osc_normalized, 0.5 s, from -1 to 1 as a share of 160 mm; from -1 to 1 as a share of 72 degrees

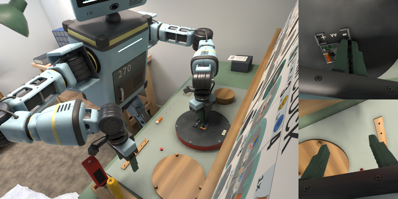R 356 -372 129, -1 0 -100, -99 15 1, 70. L 476 12 63, 0 0 -100, 43 90 0, 5. Base. Camera 722 -583 651, -56 60 -57, 80 58 -18

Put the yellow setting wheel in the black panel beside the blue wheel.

[0.000, 0.000, 0.000, 0.000, 0.000, 0.000, -0.27, 0.000, 0.000, -0.006, 0.000, 0.000, 0.000, 0.82, 0.000, 0.000, 0.000]
